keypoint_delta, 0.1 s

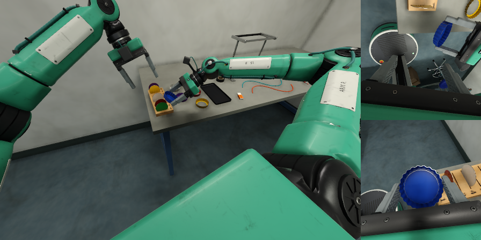R -40 334 458, -81 56 -19, -24 -2 97, 79. L -138 227 422, 39 91 -17, 91 -34 25, 88. Camera 467, 0 73 68, 100 0 0

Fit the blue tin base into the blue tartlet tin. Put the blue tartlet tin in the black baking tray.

R515500511500506510508509503 L500500500500500500500500500
